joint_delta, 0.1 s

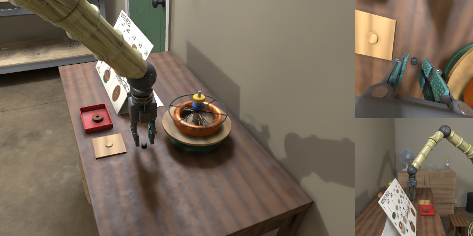R joints 128 6 5 88 -11 -41 127, 842 -231 48, 0 0 -100, 87 -50 0, 36. Torso joints 582. Camera 360 -819 697, 59 54 -60, 70 -72 4

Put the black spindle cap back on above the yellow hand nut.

R496499500498501502500500
